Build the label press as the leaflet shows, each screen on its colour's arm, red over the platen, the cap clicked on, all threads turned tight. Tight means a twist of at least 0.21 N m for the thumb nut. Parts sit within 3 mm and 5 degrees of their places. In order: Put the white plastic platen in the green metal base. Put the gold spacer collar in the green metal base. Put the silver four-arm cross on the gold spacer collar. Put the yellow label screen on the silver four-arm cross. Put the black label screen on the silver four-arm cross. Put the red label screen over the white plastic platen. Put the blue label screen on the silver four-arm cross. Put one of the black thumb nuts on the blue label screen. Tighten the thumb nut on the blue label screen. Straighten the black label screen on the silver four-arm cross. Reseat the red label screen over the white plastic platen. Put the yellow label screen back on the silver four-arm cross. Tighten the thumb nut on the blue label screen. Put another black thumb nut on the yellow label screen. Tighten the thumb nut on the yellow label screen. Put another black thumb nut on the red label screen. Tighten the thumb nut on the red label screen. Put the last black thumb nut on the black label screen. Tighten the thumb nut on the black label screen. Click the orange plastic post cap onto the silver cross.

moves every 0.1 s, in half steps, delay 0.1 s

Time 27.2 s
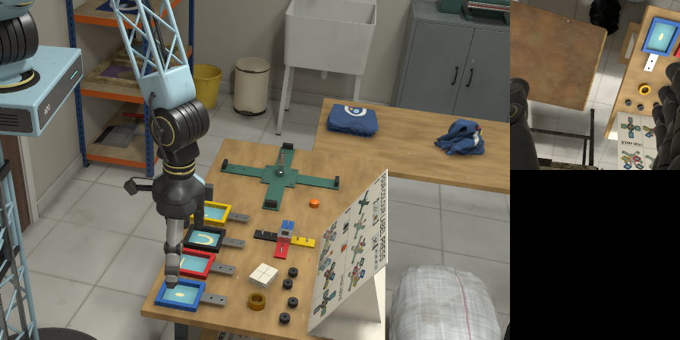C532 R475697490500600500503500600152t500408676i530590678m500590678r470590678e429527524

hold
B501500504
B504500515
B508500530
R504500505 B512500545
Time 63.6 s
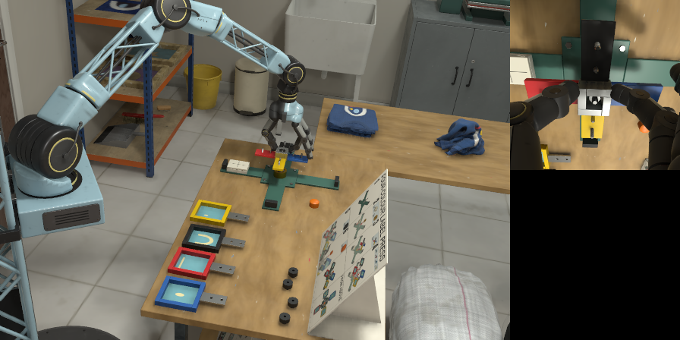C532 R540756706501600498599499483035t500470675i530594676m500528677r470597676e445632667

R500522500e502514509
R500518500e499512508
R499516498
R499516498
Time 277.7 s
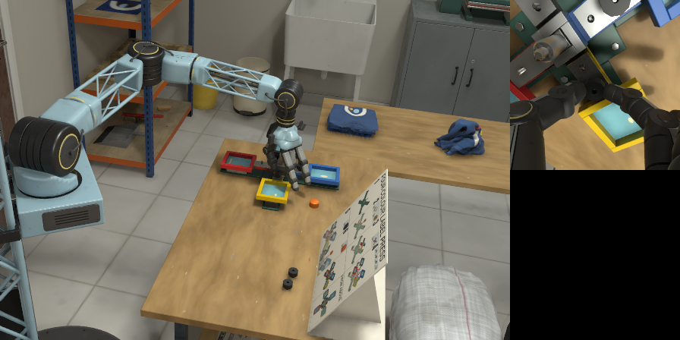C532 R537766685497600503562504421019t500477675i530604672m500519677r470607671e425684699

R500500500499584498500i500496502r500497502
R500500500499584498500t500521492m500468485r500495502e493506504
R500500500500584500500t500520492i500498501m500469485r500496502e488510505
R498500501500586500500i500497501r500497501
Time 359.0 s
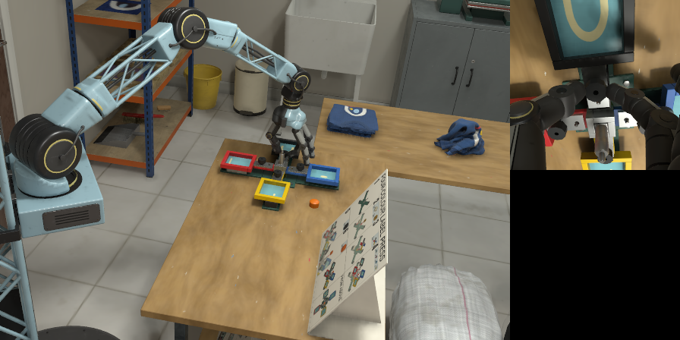C532 R542765719497600501594504465023t500476675i530594676m500523678r470595676e458642664

R500498500500436500500t500497500m500501500
R500494500500414500500t500496500m500502500
R501494502498404501500
R500494500498402501500
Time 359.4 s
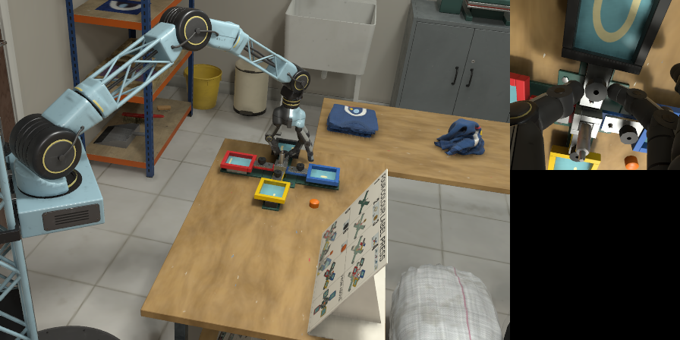C532 R542765719497600500600503508028t500474675i530594676m500526678r470595676e460642661

R500496500500402503500i500510495r500510495
R499498498501402502500t500498500i500517491m500501500r500517491
R500500500500402500500i500517491r500520488
R500500500500402500500i500516489m500501501r500516489
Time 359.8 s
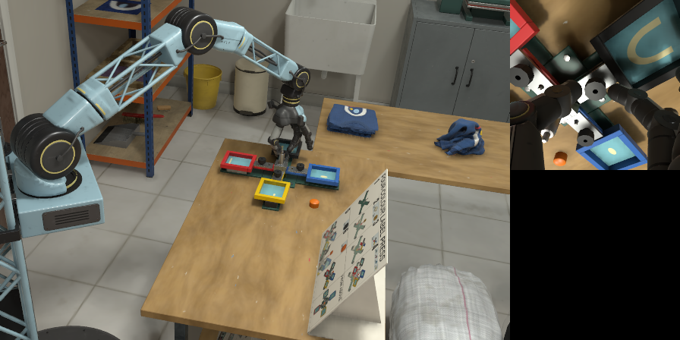C532 R542764719497600498570504571031t500472675i530603672m500526677r470603672e464641657

R498500501500402500500i500514490r500514490
R500500497500402500500i500511491r500510492
R500500500500402500500e511498483
R500502500500402500500
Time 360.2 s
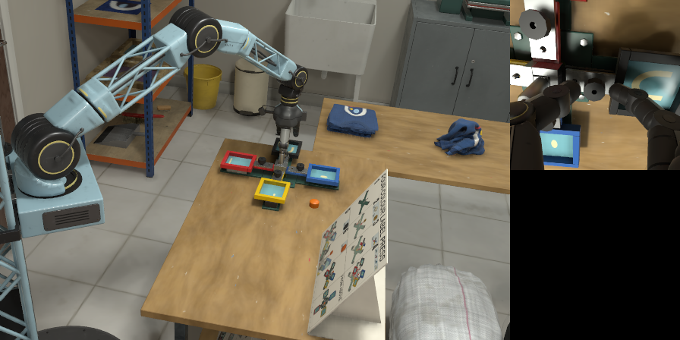C532 R542764719500600497506503600033t500471676i530622660m500527678r470622659e468640652

R498504501498402501500
R500504497498404501500i500501499
R499504498500410500500
R499502498500442500500
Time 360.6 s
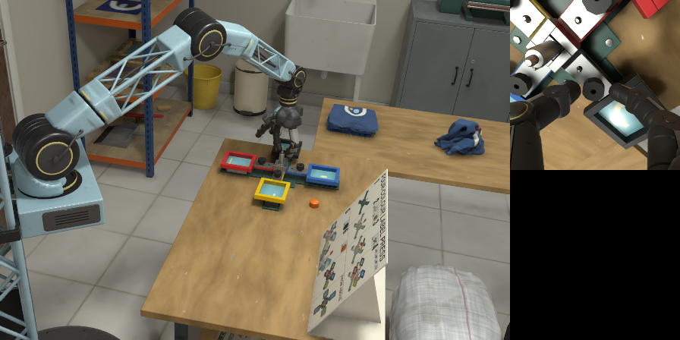C532 R542765719502600497439504579033t500471676i530624657m500527678r470624657e471641647

R500500500
R500500503500498500500
hold
hold
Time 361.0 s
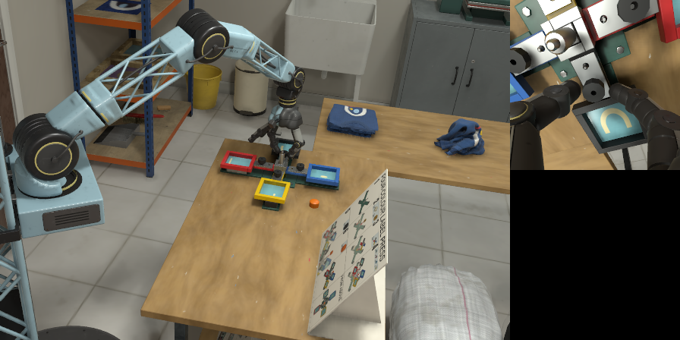C532 R542766719503600497420504560033t500471676i530625657m500527678r470624657e473641645

hold
R499500498500462500500t500503500m500496500
R499500498500424500500t500504500m500495500
R500500497501424502500m500495500
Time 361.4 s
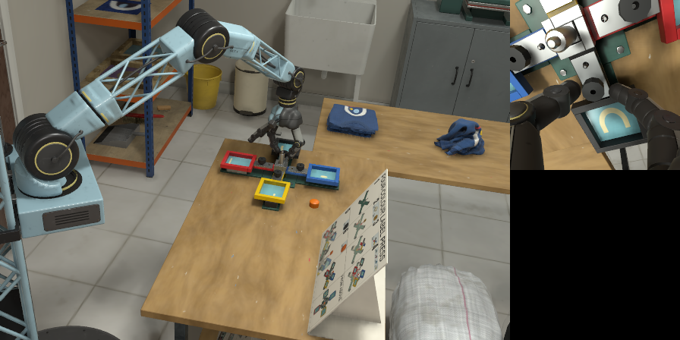C532 R542765719503600498415504553032t500471675i530625657m500527678r470624657e473640644

Rt500504500m500496500
R498502501500494500500t500501500m500497499
R498500501500508500500t500509497i500496504m500485494r500496503
R497500500500516500500t500518493i500493506m500473487r500493506
